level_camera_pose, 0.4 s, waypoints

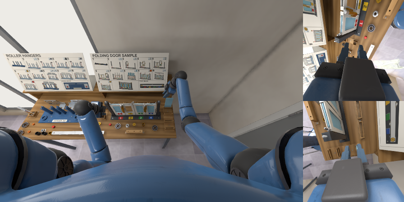R 109 722 508, -37 93 0, 0 0 100, 24. L -324 663 335, 0 92 39, 1 39 -92, 30. Base. Head 0 58. Camera 956, 0 85 53, 100 0 0
R527680377463593500500500600024 L419666334500592539501539408030 B500500500 E500500

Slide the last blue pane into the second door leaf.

R540688379464593500500500600024
